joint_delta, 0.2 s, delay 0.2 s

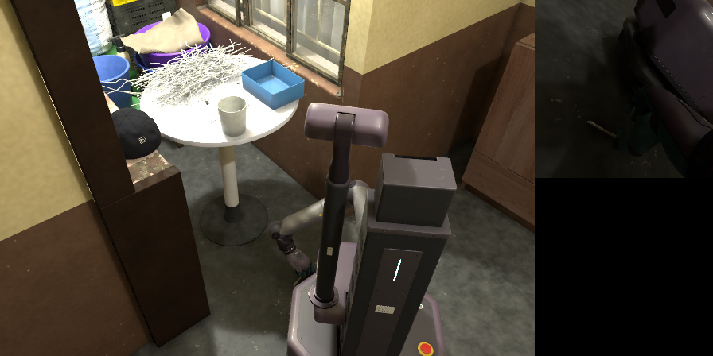R joints -9 109 58 82 95 -88 32, 292 234 73, 0 0 -100, -47 -88 0, 14, tips 17 26 106, 17 68 107, 6 44 74, -10 40 66, -21 39 59. Torso joints 168. Camera -778 197 1629, 72 12 -69, 14 -99 -2

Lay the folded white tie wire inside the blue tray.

R441553470373501547439499t500499500i500499501m500500501r500500501l500500501 T498
